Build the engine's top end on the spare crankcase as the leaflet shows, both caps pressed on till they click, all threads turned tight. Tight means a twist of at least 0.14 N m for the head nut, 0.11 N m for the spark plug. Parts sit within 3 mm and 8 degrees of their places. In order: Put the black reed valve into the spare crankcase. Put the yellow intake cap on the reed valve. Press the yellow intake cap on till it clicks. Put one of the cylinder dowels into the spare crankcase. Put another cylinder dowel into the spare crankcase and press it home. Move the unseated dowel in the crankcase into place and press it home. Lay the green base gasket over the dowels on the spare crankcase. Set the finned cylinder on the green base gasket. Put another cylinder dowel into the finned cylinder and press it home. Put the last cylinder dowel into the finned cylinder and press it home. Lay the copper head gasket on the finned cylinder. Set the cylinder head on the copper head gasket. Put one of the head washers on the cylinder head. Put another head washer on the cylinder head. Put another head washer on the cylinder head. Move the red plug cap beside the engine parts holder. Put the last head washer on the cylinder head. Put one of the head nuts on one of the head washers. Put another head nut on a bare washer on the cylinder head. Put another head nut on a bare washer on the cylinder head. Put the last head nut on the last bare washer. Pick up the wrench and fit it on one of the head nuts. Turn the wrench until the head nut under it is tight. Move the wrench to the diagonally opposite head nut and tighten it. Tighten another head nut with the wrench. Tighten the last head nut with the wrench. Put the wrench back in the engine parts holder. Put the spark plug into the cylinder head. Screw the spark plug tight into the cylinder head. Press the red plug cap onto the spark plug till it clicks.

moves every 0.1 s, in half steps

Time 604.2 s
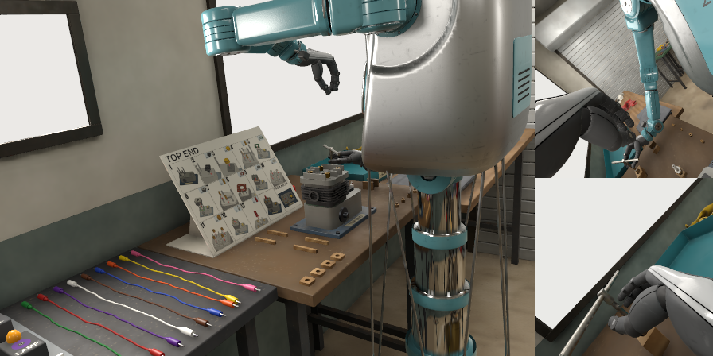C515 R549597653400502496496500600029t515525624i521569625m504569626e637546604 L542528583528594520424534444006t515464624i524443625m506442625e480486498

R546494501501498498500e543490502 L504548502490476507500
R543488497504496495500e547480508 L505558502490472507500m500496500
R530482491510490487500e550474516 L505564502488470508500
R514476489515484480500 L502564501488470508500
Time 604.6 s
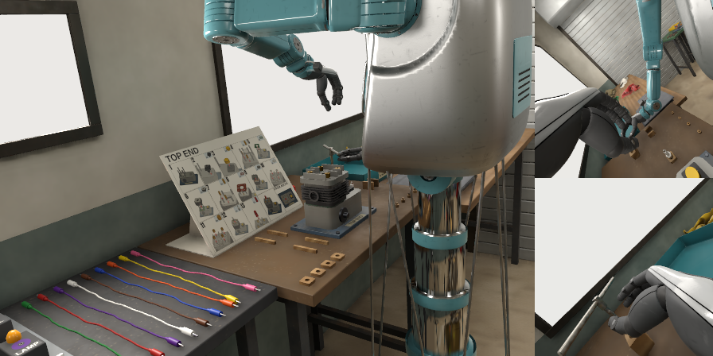C515 R558595652400507493493497600029t515525624i521569625m504569626e646543606 L542541584519597517436526427026t515473624i524433625m506433625e481478501

R504476491515484480500 L500552500490474507500e538422552
R501480492514488484500 L503538499492482503500e518480528
R500482491511490485500 L504532500493486501500
R498482490511490485500 L500536500494482504500
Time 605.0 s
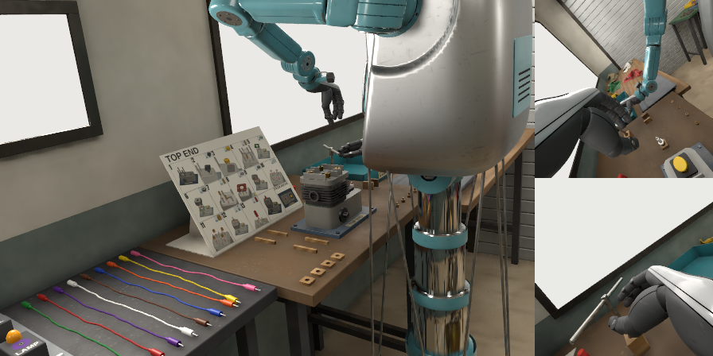C515 R559592650403520485483489598029t515525624i521569625m504569626e653537609 L543550584514598514447519418026t515474624i524433625m506433625e485473507

R499476488514486482500 L499546502493476506500
R500472485516482479500 L500556504490472507500
R498468484518482475500 L502562505488470508500
R497466483520482474500 L503564503488468508500
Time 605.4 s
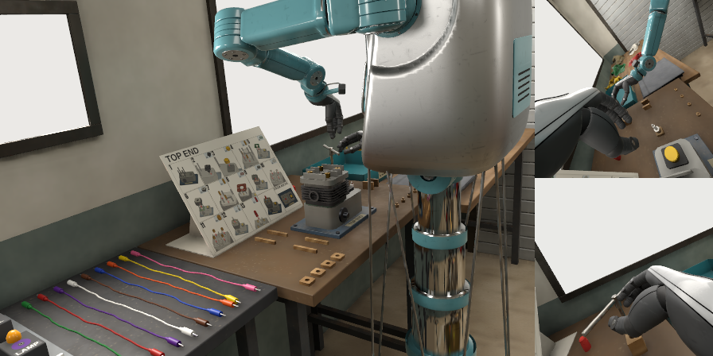C515 R559586647410537478470482594029t515525624i521569625m504569626e659530613 L543561584507599508462510408026t515474624i524433625m506433625e485490507

R497466483520480474500 L503564503490470509500
R497466483519480476500 L501560503490472507500
R497466483519482476500 L501550503491476505500
R497468481518482475500 L502536501494482504500
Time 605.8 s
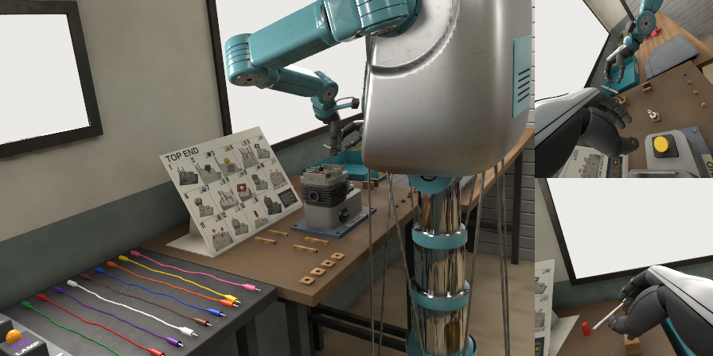C515 R559580643422557474454476585029t515525624i521569625m504569626e665523615 L543574584502600502482502402026t515474624i524433625m506433625e489503510

R496468479518480475500 L502520501497490503500
R496466479519480476500
R496468481519480476500
R497468481520482474500
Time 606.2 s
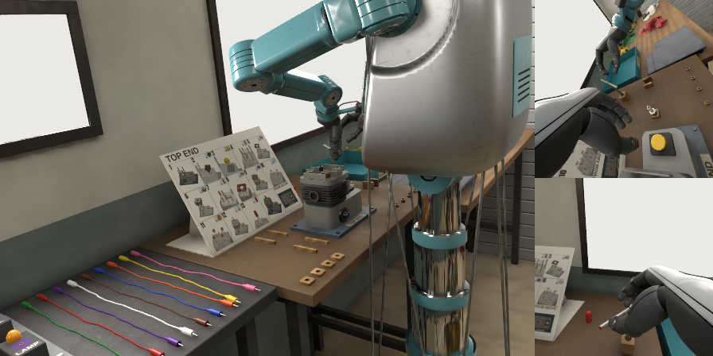C515 R558574639438573472438475574029t515525624i521569625m504569626e668524611 L543576584500600500486500401026t515474624i524433625m506433625e490505511

R497468483520482474500
R496468481518482473500
R496468481518480475500
R496470481518480475500
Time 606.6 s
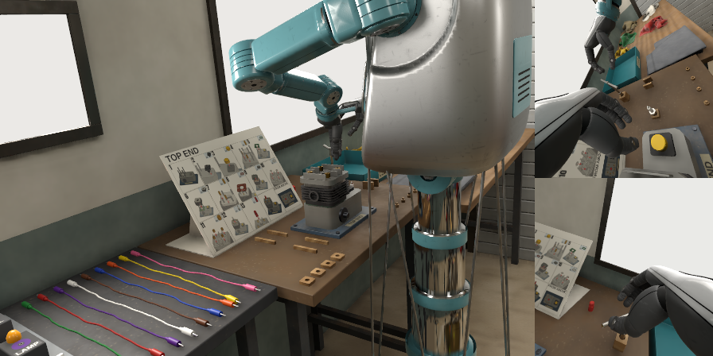C515 R558569635454586476426478563029t515525624i521569625m504569626e667523613 L543576584500600500486500401026t515474624i524433625m506433625e490505510

R496470481519482476500
R496470481520482474500
R494470478520482474500
R496470479518480475500
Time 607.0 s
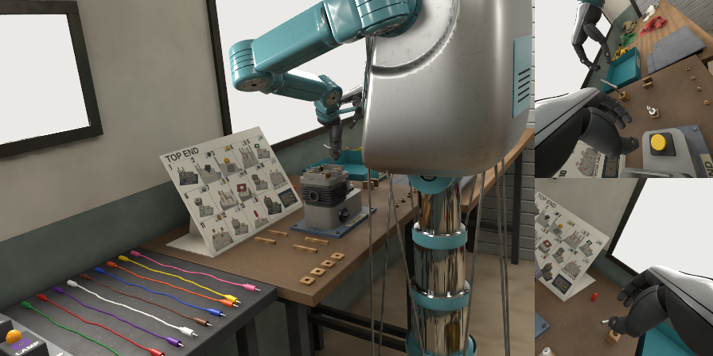C515 R558562631476596486413486548029t515525624i521569625m504569626e663518619 L543576584500600500486500401026t515474624i524433625m506433625e490505510

R496470481518480475500
R496470481518482475500
R496474481517484477500
R498480484514486482500
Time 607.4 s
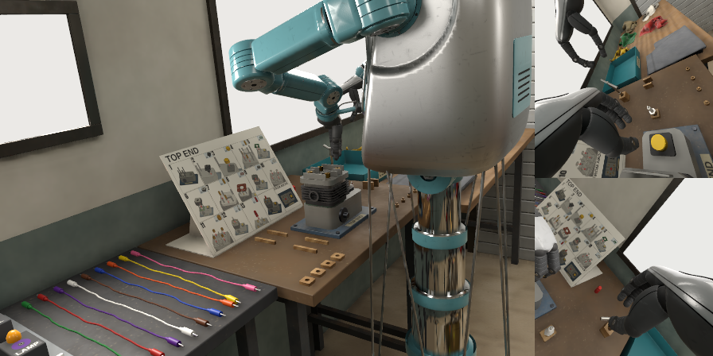C515 R558556627495600497406497535029t515525624i521569625m504569626e656517624 L543576584500600500486500401026t515474624i524433625m506433625e490505511

R500488491509492491500
R499496497
hold
hold
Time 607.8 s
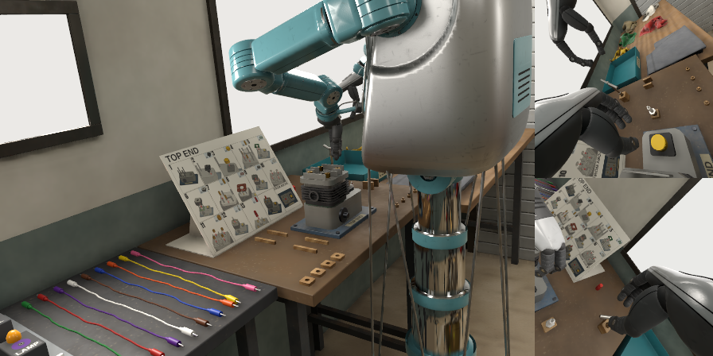C515 R558555626499600500405499531029t515525624i521569625m504569626e653518625 L543576584500600500486500401026t515474624i524433625m506433625e490505510

hold
B500497503
B498487510
L502500501 B497473520
B496459530
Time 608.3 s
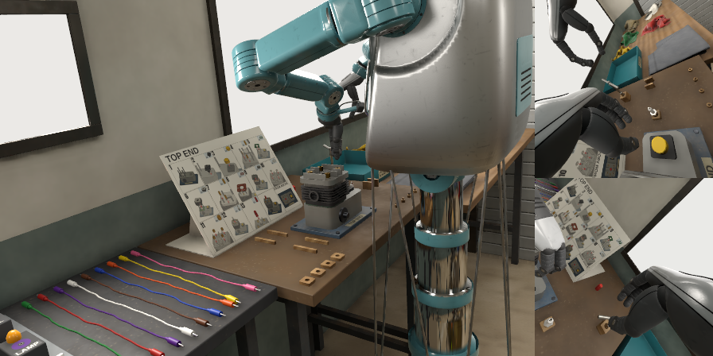C515 R558554628500600501404500528029t515525624i521569625m504569626e654518631 L544576586501600500489500401026t515474624i524433625m506433625e494505511

B495449538
B495443543
B495441545
B495443543
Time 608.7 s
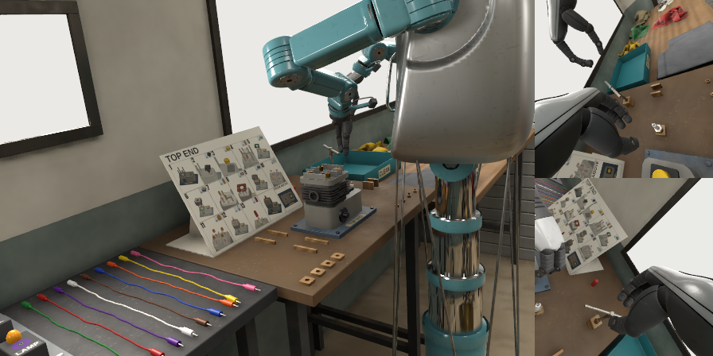C515 R561555642499600500401499516029t515525624i521569625m504569626e655518656 L552576598500600500502500400026t515474624i524433625m506433625e511505517

B495449538
B496458532
B497470523
R497498497501500498500 B498485512
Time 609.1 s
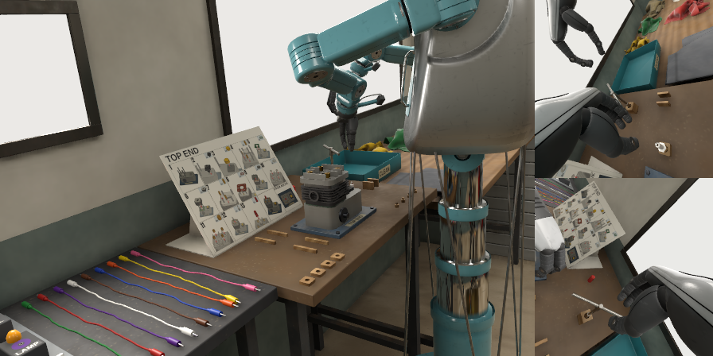C515 R561555653499600500400499506029t515525624i521569625m504569626e653518675 L557576608500600500512500401026t515474624i524433625m506433625e525505523

R498498495
hold
hold
hold
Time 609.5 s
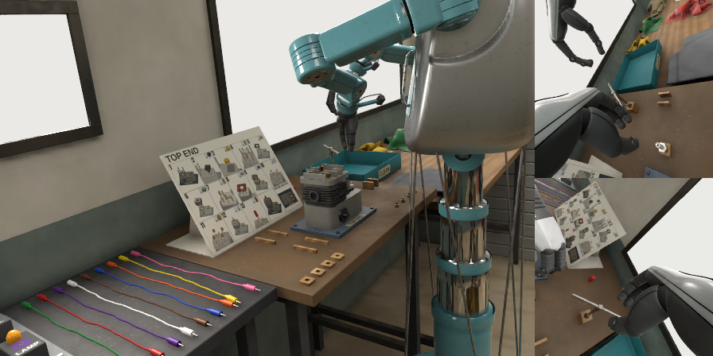C515 R561554652500600500400500506029t515525624i521569625m504569626e653518676 L557576607500600500512500401026t515474624i524433625m506433625e525505523

hold
hold
hold
L500516500
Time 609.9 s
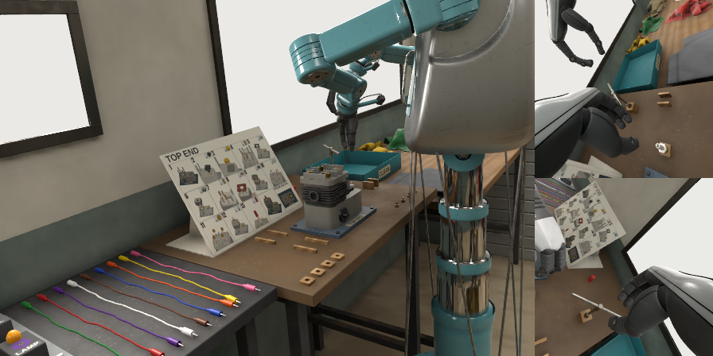C515 R561555652500600500400500506029t515525624i521569625m504569626e653518676 L557576608500600500512500401026t515474624i524433625m506433625e525505523

L500536500
L500556500
L501570498
L501574498
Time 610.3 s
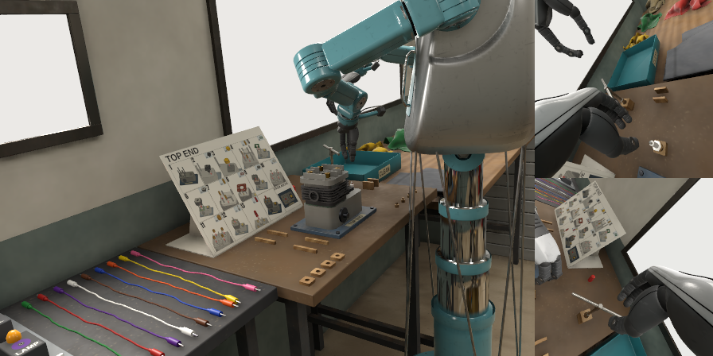C515 R561555653500600500400500506029t515525624i521569625m504569626e653518676 L557585608500600500512500401026t515474624i524433625m506433625e528512523

L498570499e520538504
L498556499
L500538500
L500520500
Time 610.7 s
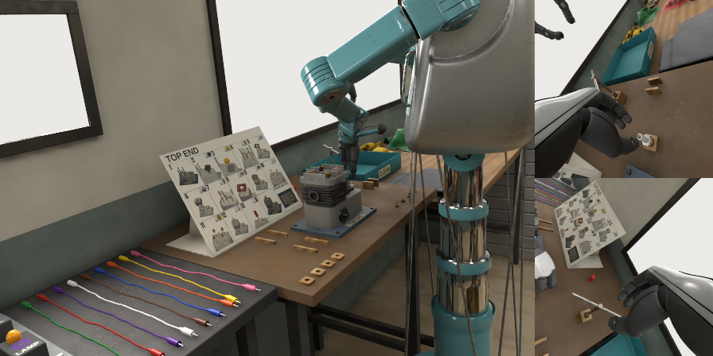C515 R561555653500600500400500506029t515525624i521569625m504569626e653518676 L557598608500600500512500401026t515474624i524433625m506433625e532519524

hold
hold
hold
L500514500500502500500
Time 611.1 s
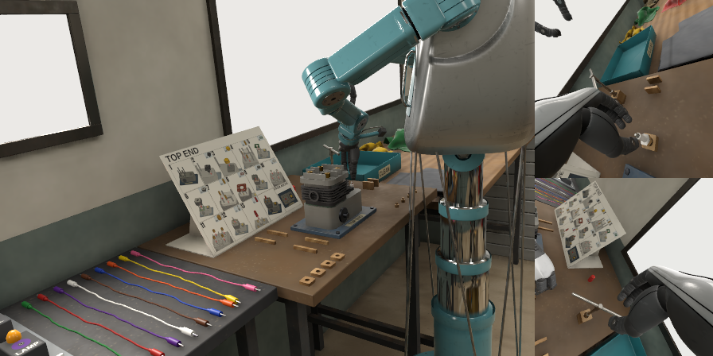C515 R561555653500600500400500506029t515525624i521569625m504569626e653518676 L557600608500600500512500401026t515474624i524433625m506433625e532520524

L500530500
L500538500
L501536503
L501532503
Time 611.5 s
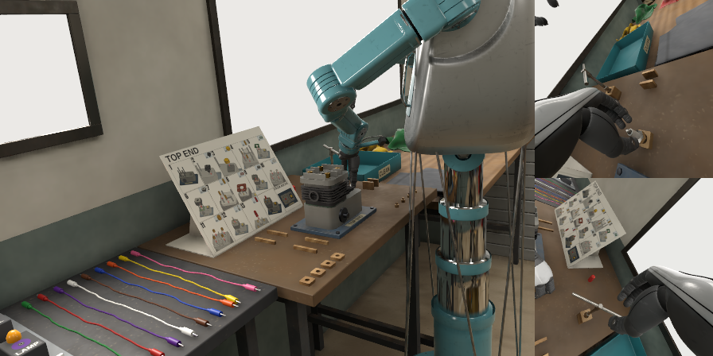C515 R561555653500600500400500506029t515525624i521569625m504569626e653518676 L557607608500600500511500401026t515474624i524433625m506433625e535523525

L502526501
L500516500
hold
L500500500
Lt500497500i500503500m500503500
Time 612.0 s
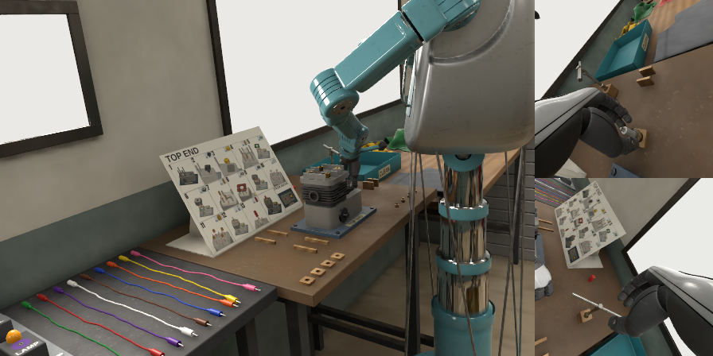C515 R561555653500600500400500506029t515525624i521569625m504569626e653518676 L557610608500600500511500401026t515474624i524433625m506433625e537526525

Lt500494500i500505500m500505500
Li500505500m500505500
Lt500495500i500505500m500505500
Lt500496500i500505500m500505500
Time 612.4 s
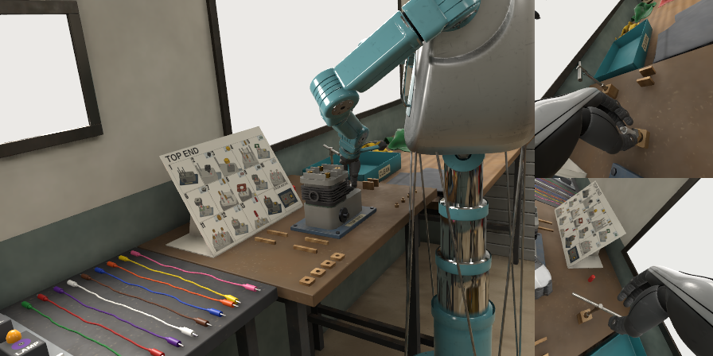C515 R561555653500600500400500506029t515525624i521569625m504569626e653518676 L557610608500600500511500401013t515467624i524439626m506439625e536526525

Lt500496500i500505500m500505500
Lt500495500i500506500m500505500
Lt500495500i500506500m500505500
Lt500500499i500506500m500503500
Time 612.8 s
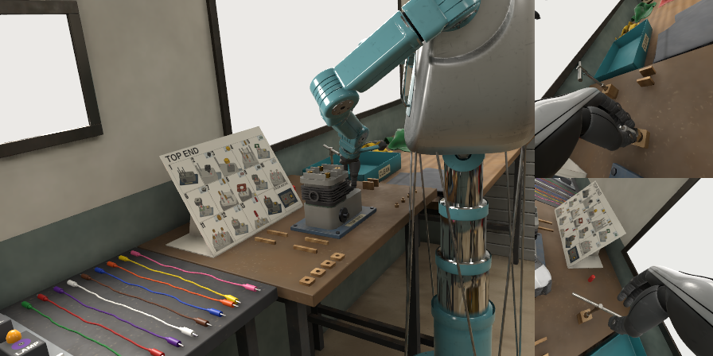C515 R561555653500600500400500506029t515525624i521569625m504569626e653518676 L557610608500600500511500401005t515464625i524445626m506444626e536526525

Lt500496499i499502499m500502499
Lt501489496i499503498m500504497
Lt501483494i498505497m499507496
Lt501487496i499504498m499506497
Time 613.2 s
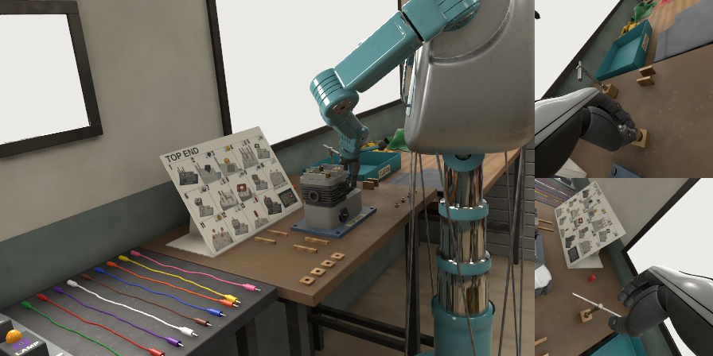C515 R561555653500600500400500506029t515525624i521569625m504569626e653518676 L557610608500600500511500401002t516463624i524446625m506444625e536526525

Li499505498
hold
hold
L500482500
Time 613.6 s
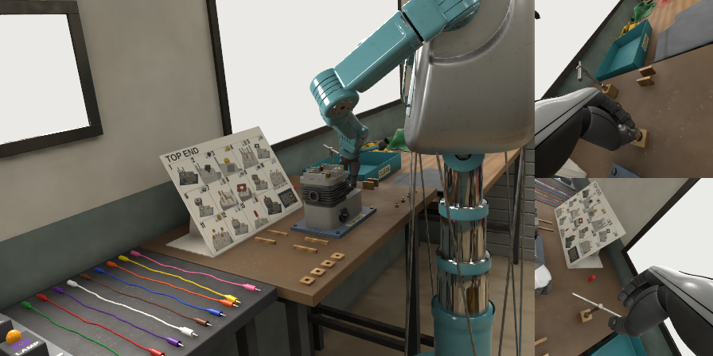C515 R561555653500600500400500506029t515525624i521569625m504569626e653518676 L557610608500600500511500401001t516462624i524446625m506444625e536526525

L500462500
L498442499e475462498
L500428500e470452498
L500410500t500489496m500507497e467444496
